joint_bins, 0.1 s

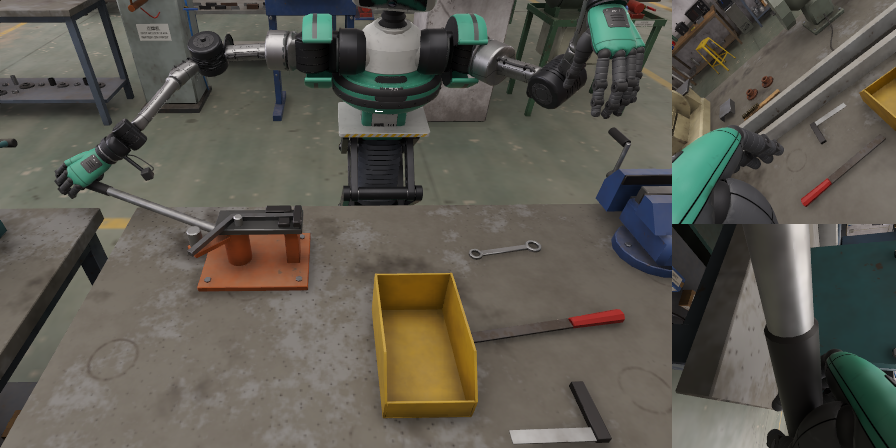R joints 97 99 -112 74 -149 41 -152, 321 -841 54, -31 -65 -69, 88 -47 4, 16, tips 13 34 123, 21 65 125, 4 65 125, -12 65 122, -28 67 109. L joints 94 30 -26 79 44 -115 19, 571 266 414, 0 -1 -100, -100 0 0, 96, tips 15 12 123, 21 -106 124, 4 -106 125, -13 -107 122, -28 -104 102. Torso joints 251. Camera 1269 -168 707, -77 1 -64, 1 100 0

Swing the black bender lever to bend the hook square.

128 129 129 130 127 129 128 3 129 127 129 128 128 128 128 128 128 128 128 128 128 128 128 128 128 128 128 128 128 128 255 128 128 128 128 128 128 128 128 128 128 128 128 128 128 128 128
